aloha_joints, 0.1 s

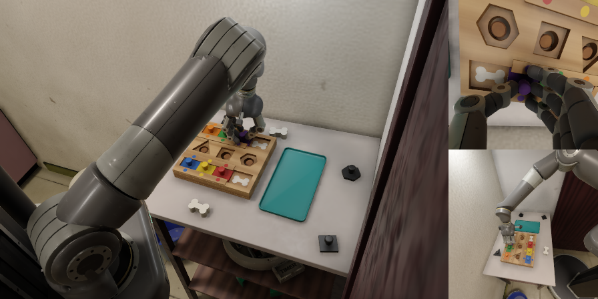R joints -16 62 38 84 -51 56 -96, 508 434 65, -10 8 -99, -80 58 13, 17, tips 0 -19 175, 30 15 177, 0 21 179, -30 15 177. Torso joints 883. Base. Camera 234 -392 914, 16 67 -72, 93 -36 -12
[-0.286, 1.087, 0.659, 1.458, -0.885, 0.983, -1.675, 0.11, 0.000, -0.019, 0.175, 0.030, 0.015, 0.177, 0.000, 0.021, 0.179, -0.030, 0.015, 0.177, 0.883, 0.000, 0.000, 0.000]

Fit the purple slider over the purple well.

[-0.287, 1.089, 0.660, 1.459, -0.883, 0.981, -1.674, 0.01, 0.000, -0.020, 0.175, 0.030, 0.015, 0.177, 0.000, 0.020, 0.179, -0.030, 0.015, 0.177, 0.883, 0.000, 0.000, 0.000]
